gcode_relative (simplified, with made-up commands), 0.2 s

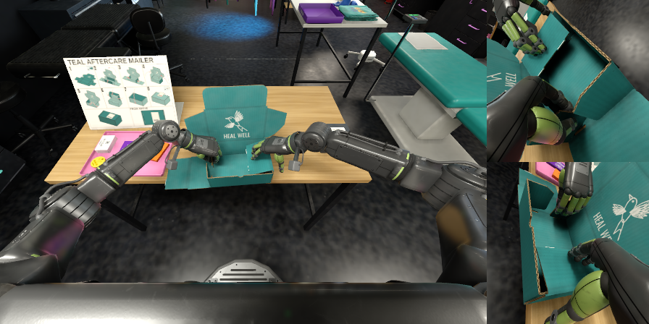R 485 -89 879, 4 6 -100, 49 87 7, 96, tips 15 -10 123, 21 104 125, 5 104 125, -13 105 122, -28 103 103. L 524 126 844, 22 0 -98, -3 100 -1, 0, tips 16 -43 123, 21 -55 125, 5 -53 124, -12 -50 121, -28 -52 109. Base. Head 0 54. Camera 96 0 1430, 58 0 -81, 0 -100 0

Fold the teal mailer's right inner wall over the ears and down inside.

T1 G91 G1 X11.6 Y-1.9 Z-0.2 A-1.1 B0.5 C8.1 S96.0
